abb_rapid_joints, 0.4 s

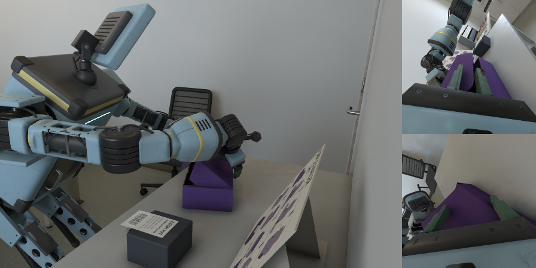R joints 123 16 -87 61 -56 66 -2, 627 28 103, -8 68 -73, 62 -53 -57, 96. L joints 78 48 -56 117 130 -24 39, 485 36 122, 18 -98 0, -24 -5 -97, 28. Torso joints 308. Base. Camera 733 -1002 510, -18 94 -29, 98 20 4
T_ROB_R: MoveAbsJ [123.1,15.6,-87.0,61.4,-55.9,66.4,-1.7], vmax, fine, tool0;
T_ROB_R: g_MoveTo 96.3;
T_ROB_L: MoveAbsJ [77.7,47.9,-55.7,116.6,130.5,-24.5,38.7], vmax, fine, tool0;
T_ROB_L: g_MoveTo 28.2;
Set_torso [308.4];
Set_base [0.0,0.0,0.0];

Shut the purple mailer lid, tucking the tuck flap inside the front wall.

T_ROB_R: MoveAbsJ [123.0,15.5,-86.9,61.3,-55.7,66.6,-1.6], vmax, fine, tool0;
T_ROB_R: g_MoveTo 96.0;
T_ROB_L: MoveAbsJ [86.2,51.7,-68.1,120.6,132.4,-9.3,64.3], vmax, fine, tool0;
T_ROB_L: g_MoveTo 28.0;
Set_base [0.1,0.0,0.0];
